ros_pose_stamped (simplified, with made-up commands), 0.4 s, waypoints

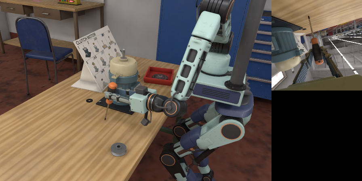R 367 409 154, 97 -20 -15, 20 98 -2, 32. Base. Camera -41 1136 606, 35 -82 -46, -91 -41 4
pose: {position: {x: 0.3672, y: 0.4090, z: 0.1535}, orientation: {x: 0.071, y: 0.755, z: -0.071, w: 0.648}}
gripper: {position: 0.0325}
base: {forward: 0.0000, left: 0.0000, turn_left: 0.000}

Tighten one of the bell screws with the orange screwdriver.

pose: {position: {x: 0.3682, y: 0.4088, z: 0.1511}, orientation: {x: 0.087, y: 0.923, z: -0.037, w: 0.374}}
gripper: {position: 0.0229}
base: {forward: 0.0000, left: -0.0003, turn_left: 0.000}
